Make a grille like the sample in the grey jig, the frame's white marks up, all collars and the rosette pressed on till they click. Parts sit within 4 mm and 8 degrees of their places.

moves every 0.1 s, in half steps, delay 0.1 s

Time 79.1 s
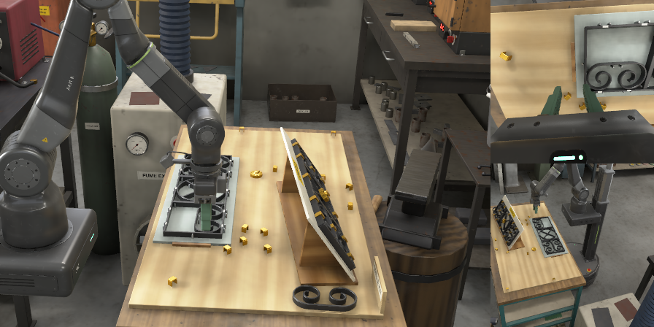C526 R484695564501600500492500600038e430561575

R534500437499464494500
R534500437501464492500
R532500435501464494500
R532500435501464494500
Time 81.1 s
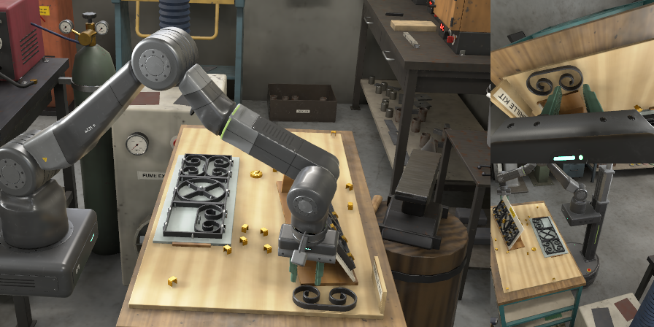C526 R539699521503597524401500515038e468595545

R535528510502490498500
R513526504
R502514502
hold
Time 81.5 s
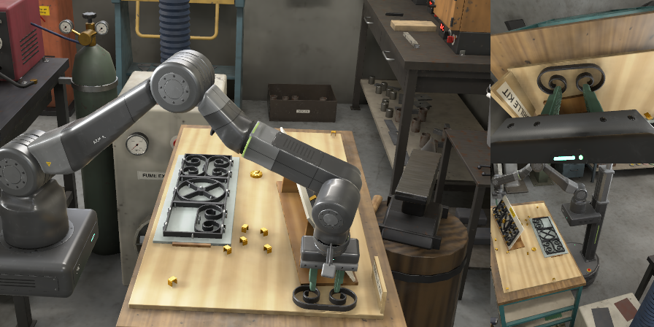C526 R546705523502597525400500508038e472602545

hold
R498498502
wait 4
R497498504
hold
hold
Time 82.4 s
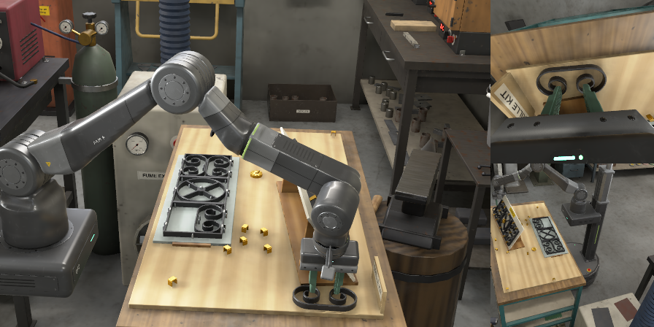C526 R546705523502597525400500508038e472601545

hold
R502504502
R503512505502498500500
R501518504
R498516502
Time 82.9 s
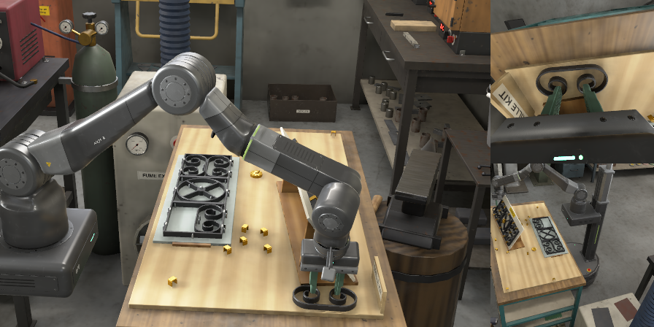C526 R546707524502597526400500507038e473603545

R498512502
R498506502
R500502502
hold
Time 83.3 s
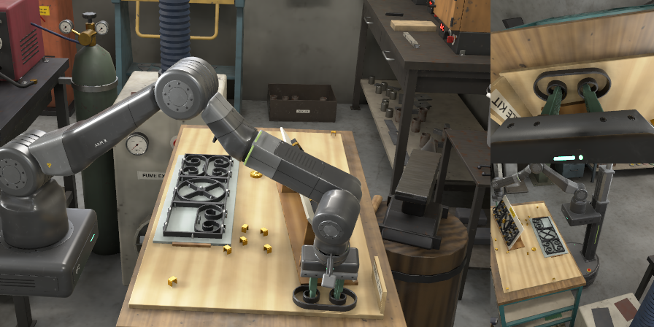C526 R546710524502597526400500507038e474604545

hold
R498498500500500500482
hold
R498498502
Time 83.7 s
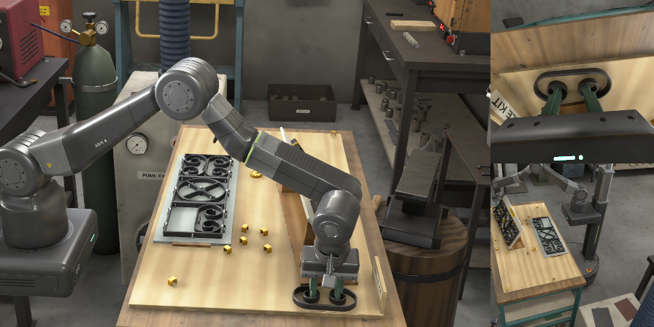C526 R546710524502596526400500507038e474605545

hold
hold
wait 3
R498482498
R495466495
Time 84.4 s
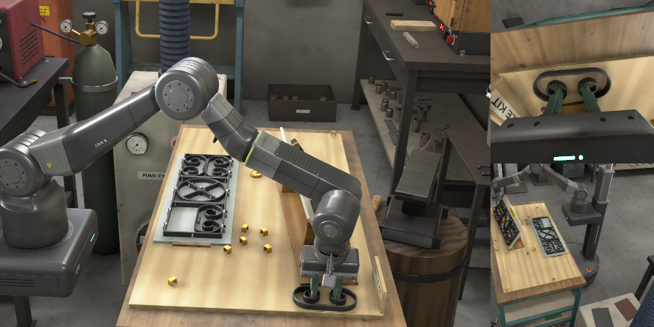C526 R546710524502597526400500507033e474604545

R475454491500494500500
R451454491500484500500
R428462491500474500500
R410478494498466502500
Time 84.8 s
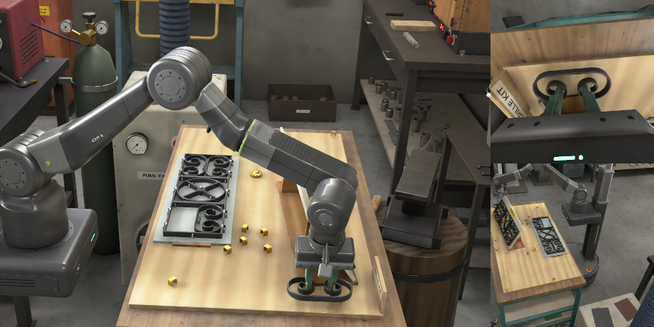C526 R539701522500596526400500499033e467595544

R403490498498464502500
R402494504500464500500
R404496513500462500500
R408496526500462502500
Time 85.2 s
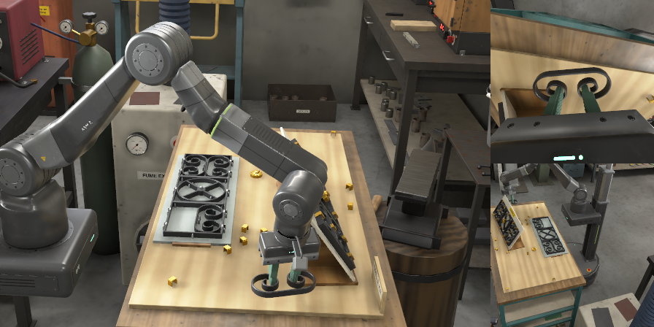C526 R518699522493597525404500472033e458584546

R414496545500464502500
R422496557500464500500
R432498569500462500500
R441498577500462500500
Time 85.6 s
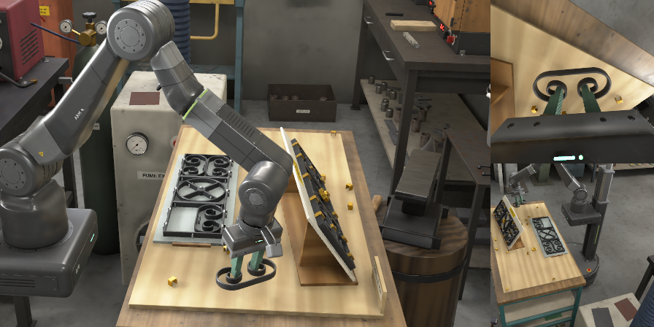C526 R500699532486597521416500446033e450575553

R449498580500464500500
R451496580500464500500
R452496583500464500500
R452498583500464500500
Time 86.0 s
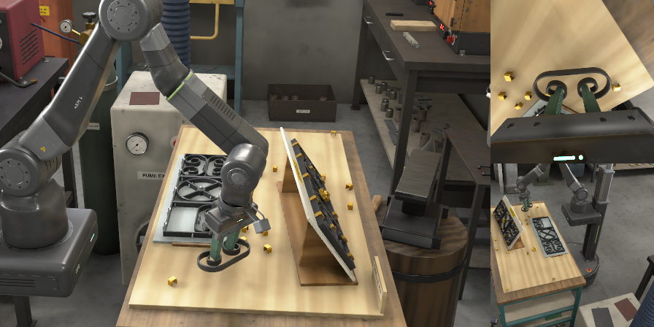C526 R489699549481597516435500424033e445570564

R455498581500464500500
R453498581502464500500
R453496581502464500500
R453498581500464500500
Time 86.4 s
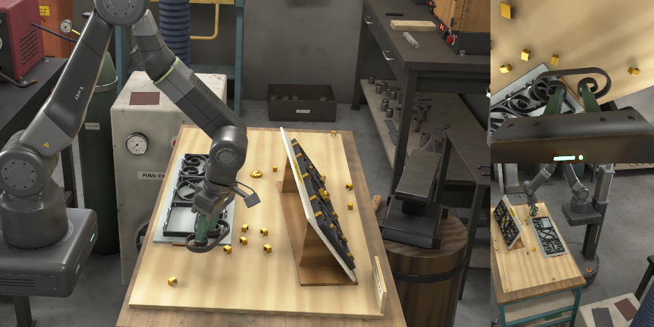C526 R479699568477597511459500409033e439566575

R455498581500464500500
R455500581502464500500
R458504576502466500500
R461508566500472500500
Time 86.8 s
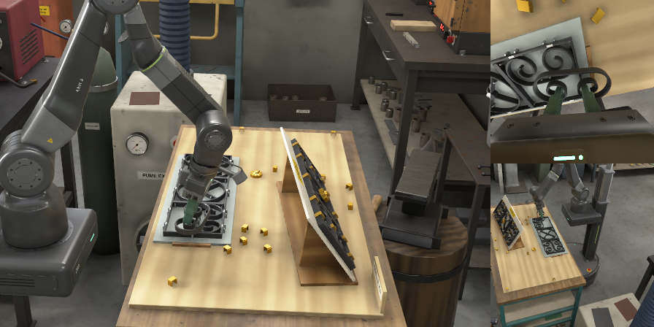C526 R469699586475597504485500401033e433564587

R474512544500484500500
R486514522
R495510507
hold
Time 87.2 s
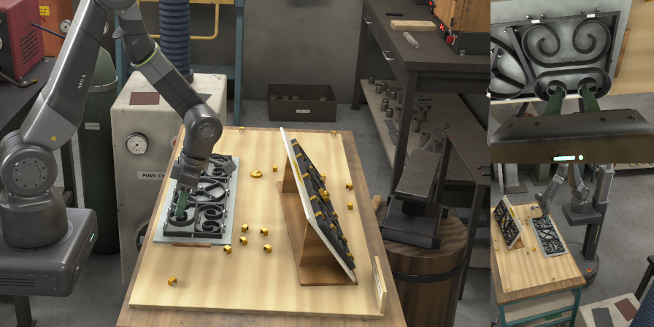C526 R464702594475597501496500400033e433565592

hold
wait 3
R498500498
hold
R498498498
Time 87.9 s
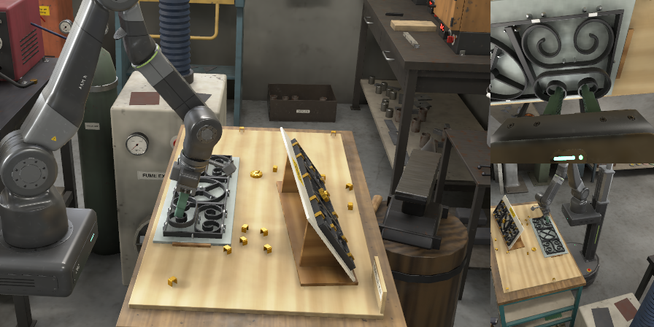C526 R464703594475597501496500400033e434565592

hold
hold
R496504499
R494510501
R496512501
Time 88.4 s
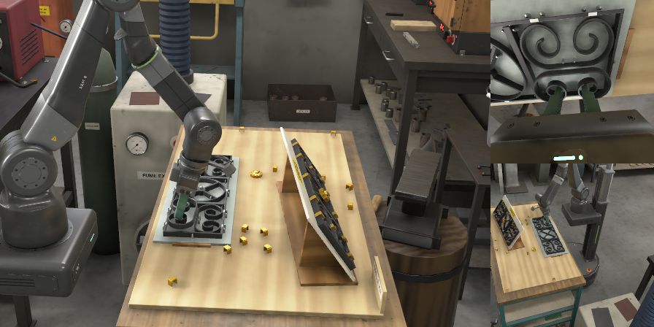C526 R464704594475597501496500400033e434566592

R498510500
R498512500502500500500
R498512498
R498510498
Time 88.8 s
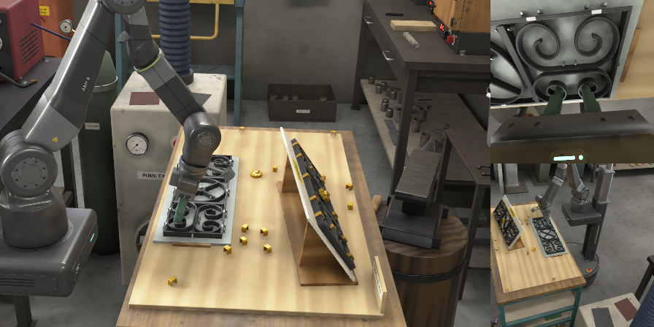C526 R464707594474597502496500400033e437567593

R498506500
R498502500
hold
hold
R498502500500500500510
R498502500500500500505
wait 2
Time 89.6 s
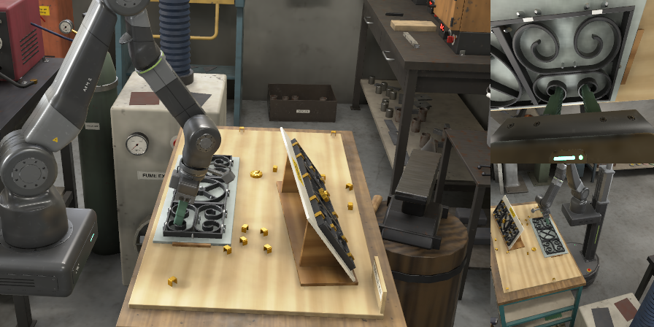C526 R464708594475597501496500400033e438568593

hold
hold
hold
hold
R498482500
